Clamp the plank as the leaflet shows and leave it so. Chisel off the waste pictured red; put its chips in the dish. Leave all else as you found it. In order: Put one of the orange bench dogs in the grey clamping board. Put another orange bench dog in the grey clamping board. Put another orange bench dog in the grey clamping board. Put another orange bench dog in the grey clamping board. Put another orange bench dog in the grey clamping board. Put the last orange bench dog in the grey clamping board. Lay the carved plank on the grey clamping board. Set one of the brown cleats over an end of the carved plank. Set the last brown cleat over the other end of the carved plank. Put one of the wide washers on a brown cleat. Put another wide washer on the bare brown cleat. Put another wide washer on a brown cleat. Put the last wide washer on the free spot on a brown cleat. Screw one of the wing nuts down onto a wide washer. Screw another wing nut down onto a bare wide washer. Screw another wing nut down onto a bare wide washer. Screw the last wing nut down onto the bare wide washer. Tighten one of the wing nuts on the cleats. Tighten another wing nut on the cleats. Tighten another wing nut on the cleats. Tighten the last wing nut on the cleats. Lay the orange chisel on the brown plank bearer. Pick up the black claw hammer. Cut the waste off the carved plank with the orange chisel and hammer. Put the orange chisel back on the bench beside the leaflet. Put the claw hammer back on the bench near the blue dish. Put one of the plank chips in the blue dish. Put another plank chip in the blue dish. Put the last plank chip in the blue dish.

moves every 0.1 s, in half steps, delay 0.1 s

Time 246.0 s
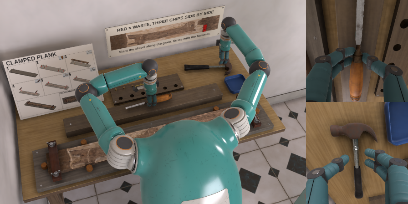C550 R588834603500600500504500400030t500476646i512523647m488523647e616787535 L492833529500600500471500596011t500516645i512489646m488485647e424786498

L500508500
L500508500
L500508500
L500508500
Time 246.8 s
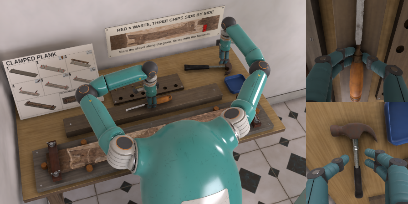C550 R588834603500600500504500400030t500476646i512523647m488523647e616787535 L492836529500600500471500596011t500516645i512489646m488485646e424788498

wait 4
R500502500 Lt500485494i500511496m500513495
R499518502 Lt500492497i500505498m500506498
R497536505502498501500 Lt500501500i500499500m500500501
R497548505 Lt500502500i500498500m500498500
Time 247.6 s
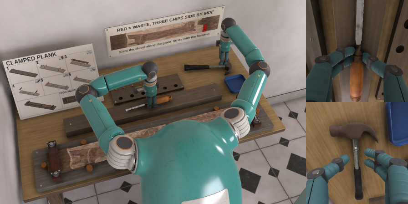C550 R587838603500600501505501400030t500476646i512523647m488523647e616789535 L492836529500600500471500596013t500517645i512488646m488485647e424788498

R498548503502498501500 Lt500502500i500497500m500497500
R499542502 L499500497t500503500i500496500m500495500
R499534502 Lt500509500i500489500m500490500
R500520500 L500500500i500489500m500490500
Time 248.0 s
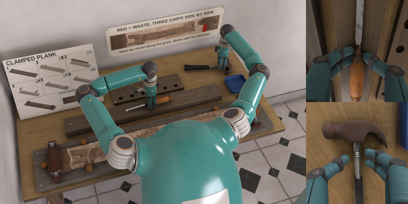C550 R587847604499600501506501400030t500476646i512523647m488523647e617793534 L492836529500600500471500596023t500521645i512483647m488480647e424788498

Lt500505500i500491500m500493500
Lt500502500m500497500
hold
hold
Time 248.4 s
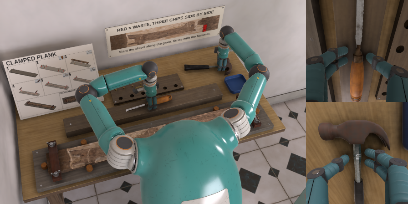C550 R587848604499600501506501400030t500476646i512523647m488523647e617794534 L492836529500600500471500596036t500527645i512474647m488474647e424788498

hold
Rt500503499i500499499m500498499
R500502500t500510497i500493498m500493498
Rt500503499i500498499m500498499
Rt500510497i500493498m500492498
Rt500499501i500501501m500500501
Rt500508498i500494499m500494499
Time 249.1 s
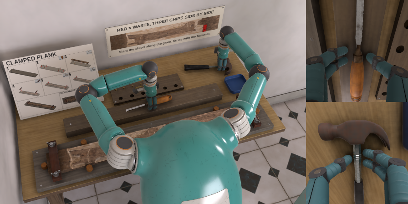C550 R587848604499600501506501400016t500484643i512517645m488517645e617794534 L492836529500600500471500596036t500527645i512474647m488474647e424788498

Rt500500502i500499502m500498502
Rt500501502i500498501m500497501
Rt500499500i500501500m500499500
Rt500512495i500491497m500491496
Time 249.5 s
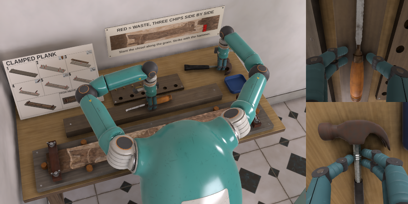C550 R587848604499600501506501400012t500486644i512515646m488515646e617794534 L492836529500600500471500596036t500527645i512474647m488474647e424788498

Rt500522488i500483493m500483492
Rt500525486i500480491m500480490
hold
Rt500525486i500480491m500479490
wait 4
R499496497
hold
R500496500
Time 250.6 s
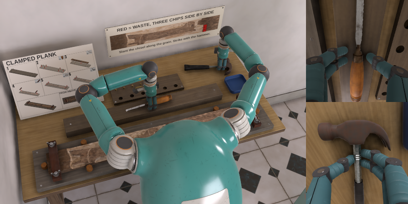C550 R587848603499600501506501400009t500488643i512514645m488514645e617794534 L492836529500600500471500596036t500527645i512474647m488474647e424788498

hold
hold
R500470500 L500478500
R500442500 L500452500
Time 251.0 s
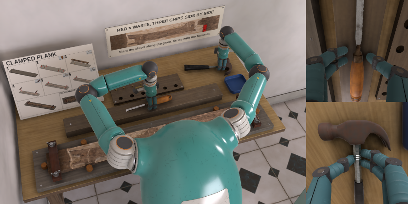C550 R587848604499600501506501400009t500488643i512514645m488514645e617793534 L492836529500600500471500596036t500527645i512474647m488474647e424787498

R498412499 L496428502
R498394496 L492416504t500504500i500496500m500496500e500434493
R491384492 L487426505507510500500t500512500i500488500m500488500e493434488
R481388485497502501500 L484442506516520501500
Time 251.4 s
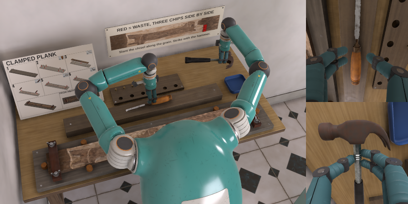C550 R587829603499600501506501400009t500488643i512514645m488514645e615785535 L491820530500600501471499596040t500529645i512472647m488472647e424775496

R470404477490508500500 L479454510520526499500
R457424471481514499500 L477458513521528497500
R447436464476518500500 L474458514521528497500
R440448457473520501500e453426505 L474460514519526496500
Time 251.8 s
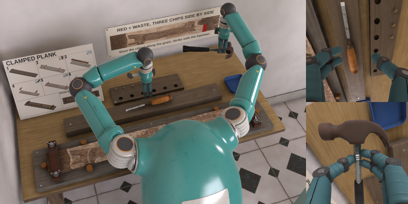C550 R580810598498600492498492400009t500488643i512514645m488514645e606776538 L486810532503599516491485598059t500539645i512463647m488463647e418771491

R436454452472522503500e458424498 L474458514519526494500
R431454448471522504500e456430494 L474458514520526492500
R428454449469522506500e454440493 L472458513520526492500
R427458448468524507500e455450491 L471460514520528492500
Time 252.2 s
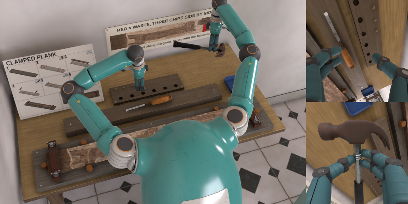C550 R565801587494595471483470406009t500488643i512514645m488514645e597761537 L481801536512595529509470595059t500539645i512463647m488462646e410771485

R428458446470522509500e463456490 L473458515520528492500
R429458447472522510500e475470490 L473458515518526491500
R429458447472522513500e487480494 L473456515518526488500
R428460446469522513500e495490494 L473460515516528487500
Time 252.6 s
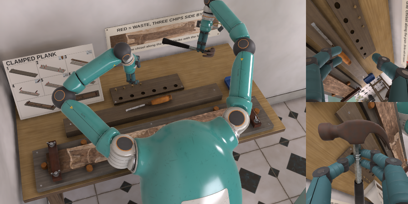C550 R550792575482586452470449419009t500488643i512514645m488514645e592754535 L475791539525589539525456586059t500539645i512463647m488462646e403772477

R429460447471522514500t500524487i500479490m500479491 L473460515516528487500
R431462446473522515500 L473460515516526487500
R431462446472522517500e528520502 L473458515515526486500
R431462446473522518500e530532509 L473458515513526485500
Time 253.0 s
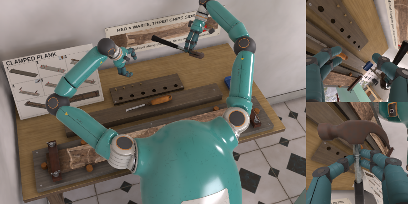C550 R534784563465572440464431438009t500487644i512513645m488513646e595755535 L469782543542580542536443574059t500539645i512463647m488462646e399775472

R431462446475522519500e533536508 L472458517514528483500
R429460444475522519500e534538504 L472460517514528483500
R431460446475522522500e534542504 L474460516512526482500
R429460444477524523500e533550505 L474460516510526482500
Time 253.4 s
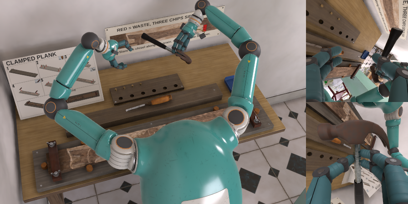C550 R518776550447554435465416458009t500487644i512513645m488513646e601762536 L464773546560570539542431559059t500539645i512463647m488462646e398778472

R431460446477524523500e528550505 L473460518510528482500
R430460443478524526500e524546504 L473460518511528481500
R430460443479522527500e514552507 L473458518508526481500
R430458443482522526500e505558511 L473458518506526480500
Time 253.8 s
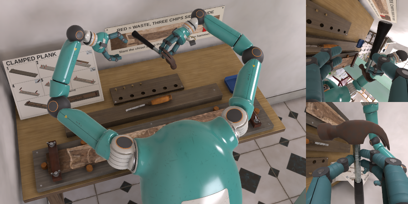C550 R503767538428533439475406479009t500487644i512513645m488513646e606773538 L458764550576557530542421545059t500539645i512463647m488462646e402779478

R431460446482524526500e495556511 L476460518505526482500e520494523
R434462448485522526500e488554511 L476464518505524482500e540476537
R447468457487518523500e483546510 L481470514502518487500
R463476470490514518500e484538509 L489482509501512491500
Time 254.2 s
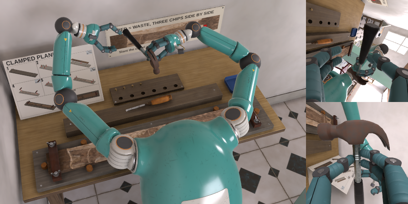C550 R488759526416513448489401494009t500487644i512513645m488513646e603783540 L453755553588545516538414534059t500539645i512463647m488462646e410774485

R481482485497508512500e492522504 L495490504501506496500
Re496508502
L500498500
L500500500500500500500
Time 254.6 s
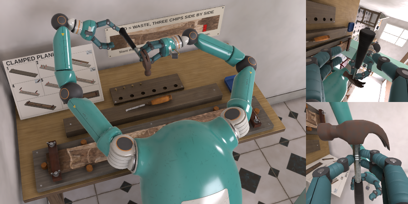C550 R484757524413506452495400497009t500487644i512513645m488513646e602786541 L452753554590542513536413532059t500539645i512463647m488462646e412773487

hold
L503502499
L521508505501502498500
L547514510504504498500
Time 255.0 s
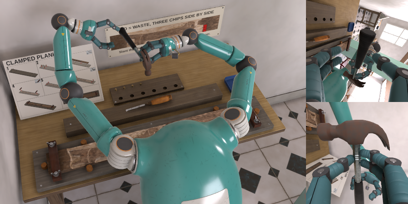C550 R484757524413506452495400497009t500487644i512513645m488513646e602786541 L452754554590542513536413532059t500539645i512463647m488462646e412774487

L564520512504504498500
L571524512504504498500
L571526509
L568528507
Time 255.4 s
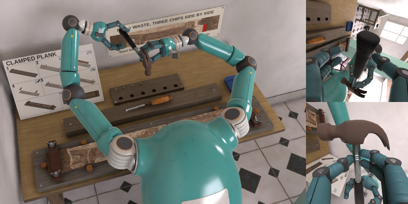C550 R484757524413506452495400497009t500487644i512513645m488513646e602786541 L466758557591540511536411529059t500539645i512463647m488462646e414780490

L557526505
L550522505
L538516504
L529512503
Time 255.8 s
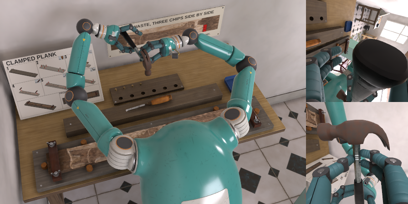C550 R484757524413506452495400497009t500487644i512513645m488513646e602786541 L478763558591540511536411529059t500539645i512463647m488462646e415784492

L514506500
hold
L500500500
hold
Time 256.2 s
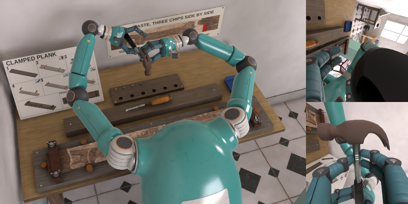C550 R484757524413506452495400497009t500487644i512513645m488513646e602786541 L481765558591540511536411529059t500539645i512463647m488462646e416785492

L500500500
Lt500495502i500503502m500503502
Lt500471504i500508506m500512506
Lt500449500i500520509m500522508
Lt500434487i500523507m500523507
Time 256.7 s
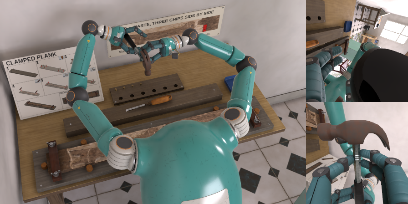C550 R484757524413506452495400497009t500487644i512513645m488513646e602786541 L481765558591540511536411529041t500524649i512466651m488467651e416785492

Lt500448482i500522503
Rm500482492
Lt500482488i500515497m500508499
Lt500490494i500534489m500537487
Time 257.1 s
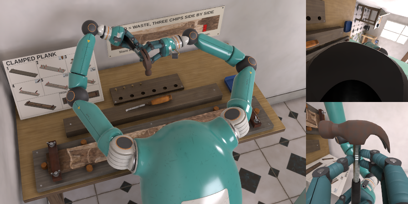C550 R484757524413506452495400497009t500486644i512513645m488511645e602786541 L481764558591541511536411529000t500480644i512478657m488478657e416785492

Lt500495493i500572436m500571442
Lt500503492i500555382m500558384
Lt500505489i500516373m500510370
Rt500526485 Lt500502489i500481397m500478393
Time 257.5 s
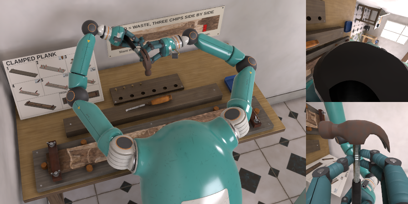C550 R484757524413506452495400497009t500487644i512513645m488512646e602786541 L481765558591541511536411529000t500493646i512538608m488537610e416785492

Lt500502493i500468433m500464430
Lt500501496i500471455m500463452
Lt500501497i500472457m500460453
R501502498t500522489i500484493m500485494 Lt500502498i500472459m500456454
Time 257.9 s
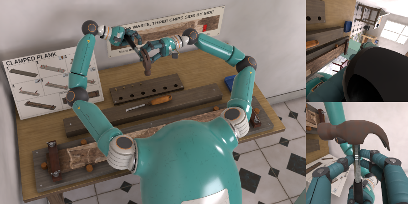C550 R484757524413506452495400497009t500487644i512512645m488512646e602786541 L481765558591540511536411529000t500495636i512535567m488533566e416785492

Rt500509497i500494498m500494498 Lt500502497m500455455
Rt500499500i500501500m500501500 Lt500502496i500472460m500453457
Rt500498500i500502500m500502500 Lt500503497i500472461m500452458
Rt500498499i500504500m500503500 Lt500504498m500452459
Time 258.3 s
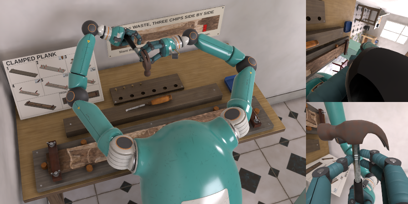C550 R484757524413506452495400497012t500483645i512513645m488513646e602786541 L481765558591540511536411529000t500495631i512534566m488533565e416785492

R500498500t500499499i500505500m500505500 Lt500504499i500471463m500451460
Rt500492499i500512501m500513500 Lt500505500m500451460
Rt500492499i500511501m500512500 Lt500503500
Rt500493498i500509501 Lt500505501
